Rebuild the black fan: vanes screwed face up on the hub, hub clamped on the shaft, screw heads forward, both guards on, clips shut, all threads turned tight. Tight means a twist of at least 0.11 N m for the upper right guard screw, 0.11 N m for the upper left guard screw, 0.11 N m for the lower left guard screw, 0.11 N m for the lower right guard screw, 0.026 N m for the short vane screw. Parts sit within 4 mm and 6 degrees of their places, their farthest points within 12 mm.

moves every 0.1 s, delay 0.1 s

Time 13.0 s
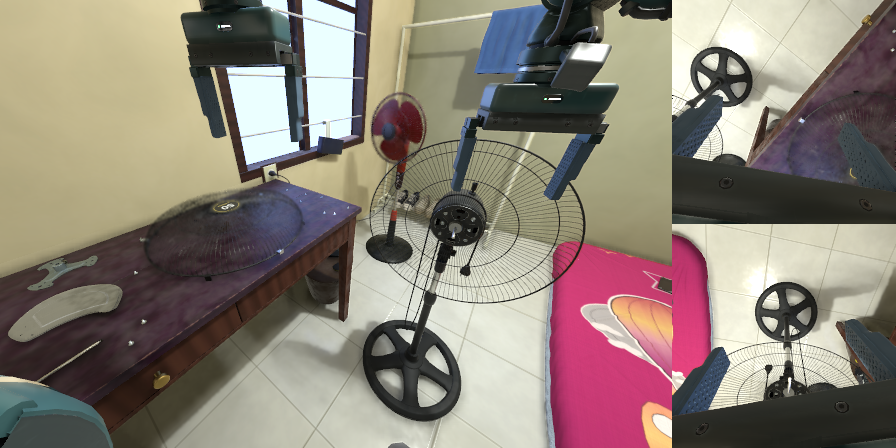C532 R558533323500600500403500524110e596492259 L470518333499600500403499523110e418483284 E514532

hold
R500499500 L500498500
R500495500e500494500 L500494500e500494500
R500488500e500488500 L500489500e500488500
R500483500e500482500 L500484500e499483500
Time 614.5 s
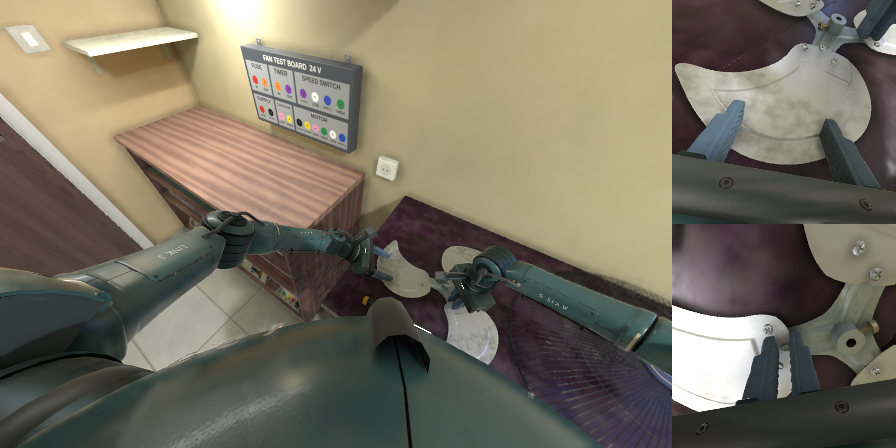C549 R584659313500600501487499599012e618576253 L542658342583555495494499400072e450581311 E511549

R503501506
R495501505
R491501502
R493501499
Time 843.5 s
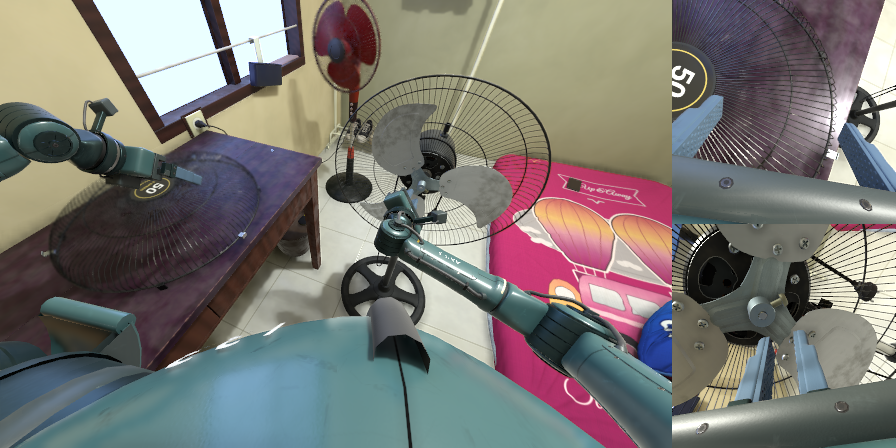C549 R553606368545522587554571454020e585591272 L408581353515579560598496481110e367542253 E511549

R502501499499494469500
R503501499497495470500
R505500499495496470500
R505500498493496471500e510489504
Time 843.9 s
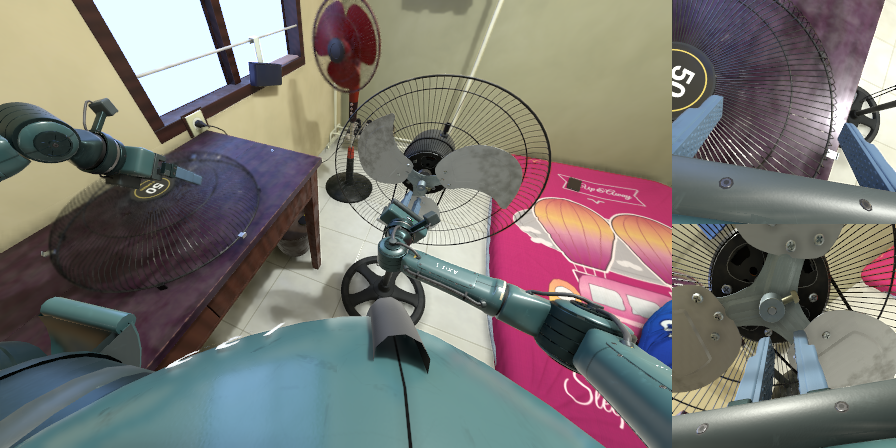C549 R554606368543503590583538460020e588588273 L408581353515579560598496481110e367542253 E511549

R506500498491498471500e510488505
R507499498489500471500
R507499497488501471500
R507498497487501472500
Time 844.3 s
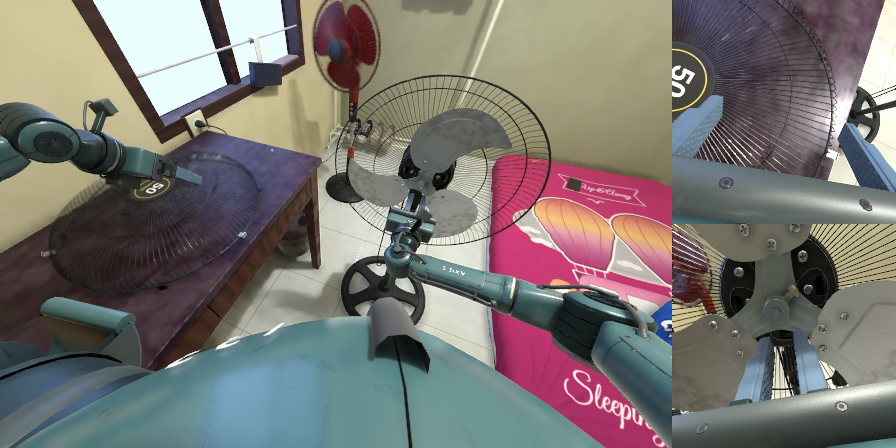C549 R557606367539496592592500461020e592584274 L408581353515579560598496481110e367542253 E511549

R508498497487501472500
R508499497488501472500
R507499498490501476500
R505499499492500482500
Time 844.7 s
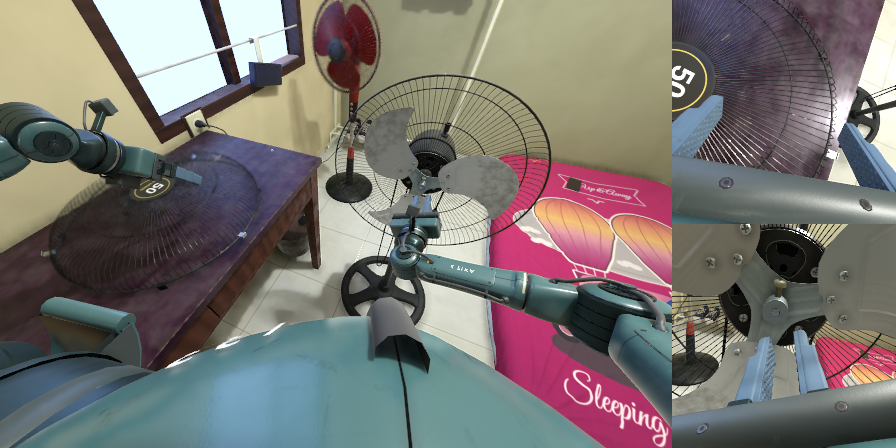C549 R560606366539497592580451464020e595580275 L408581353515579560598496481110e367542253 E511549

R502500499496500490500
hold
R500500500
hold
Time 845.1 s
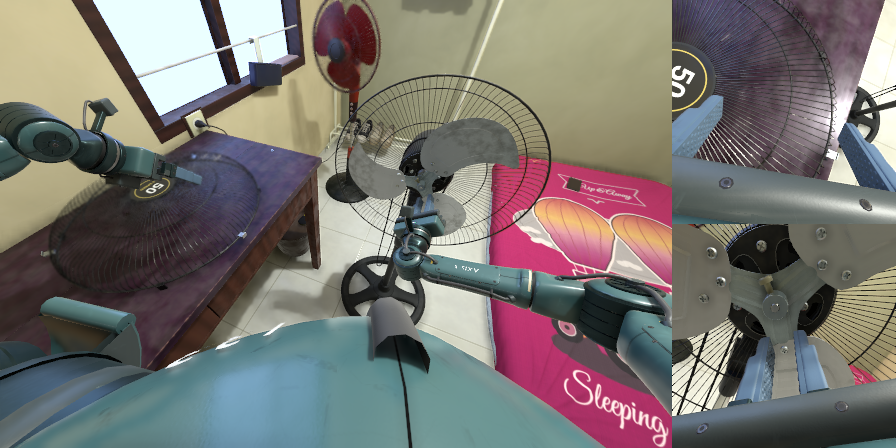C549 R561605365539496592569436468020e596578276 L408581353515579560598496481110e367542253 E511549

hold
hold
hold
hold
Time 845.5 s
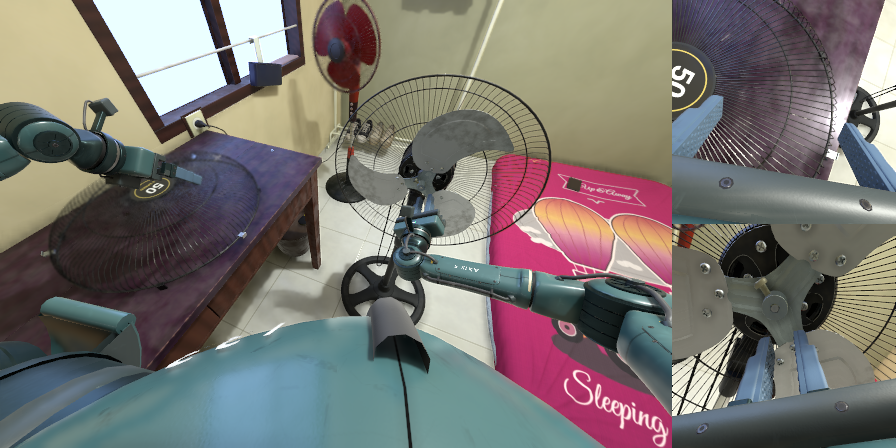C549 R562605365539496592570436468020e597578276 L408581353515579560598496481110e367542253 E511549

hold
hold
hold
hold
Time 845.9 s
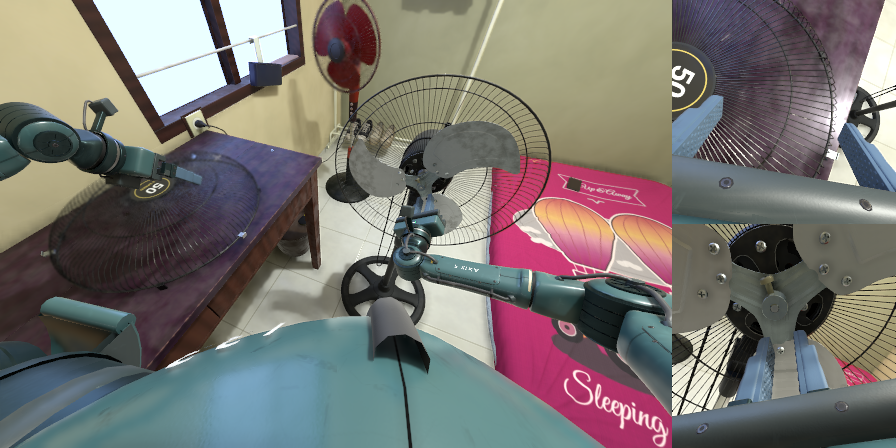C549 R562605365539496592570436468020e597578276 L408581353515579560598496481110e367542253 E511549

hold
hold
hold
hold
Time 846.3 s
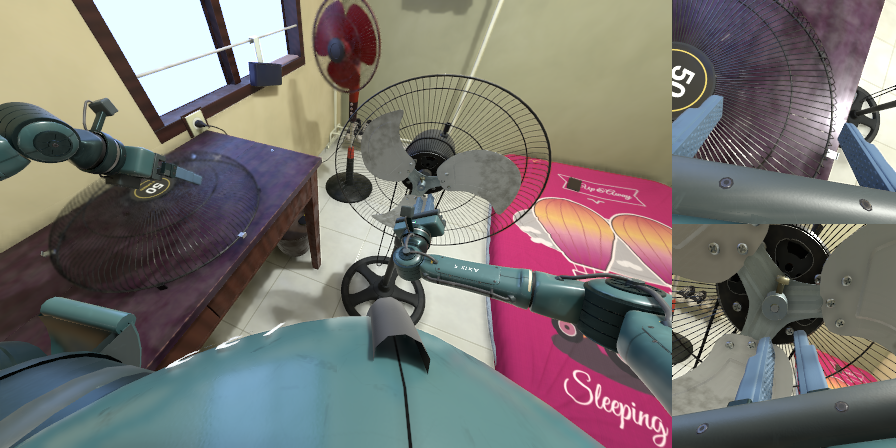C549 R562605365539496592570436468020e597578276 L408581353515579560598496481110e367542253 E511549

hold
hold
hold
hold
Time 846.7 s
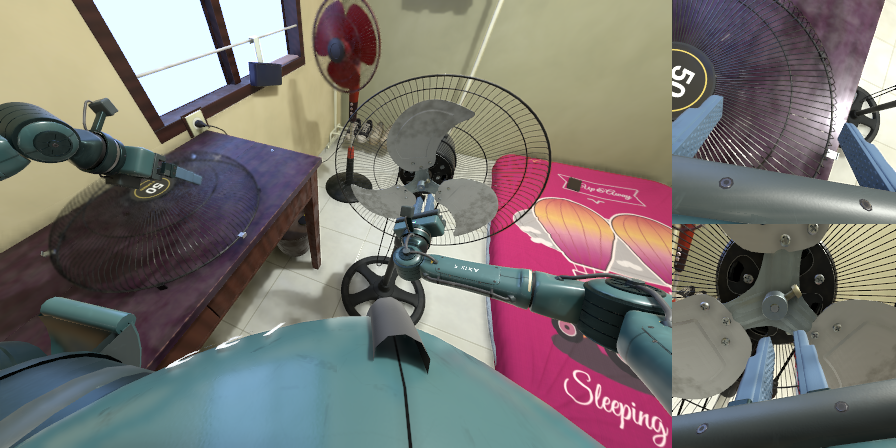C549 R562605365539496592570436468020e597578276 L408581353515579560598496481110e367542253 E511549

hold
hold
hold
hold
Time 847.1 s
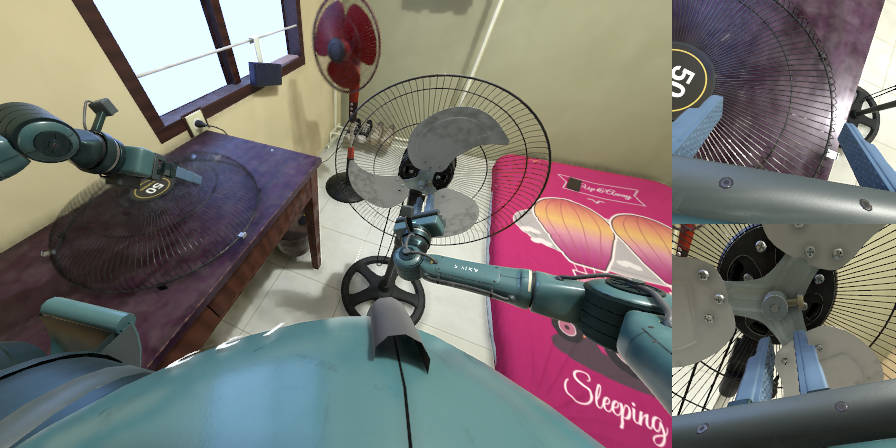C549 R562605365539496592570436468020e597578276 L408581353515579560598496481110e367542253 E511549

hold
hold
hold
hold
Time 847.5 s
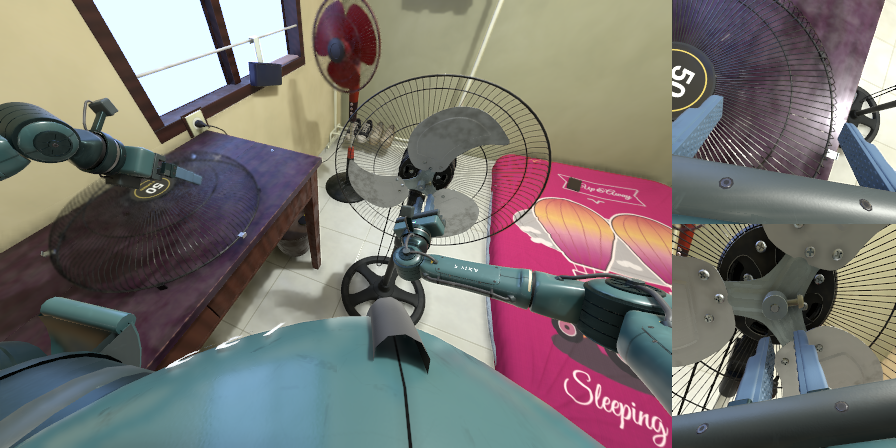C549 R562605365539496592570436468020e597578276 L408581353515579560598496481110e367542253 E511549

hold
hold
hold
R498495501502500506510
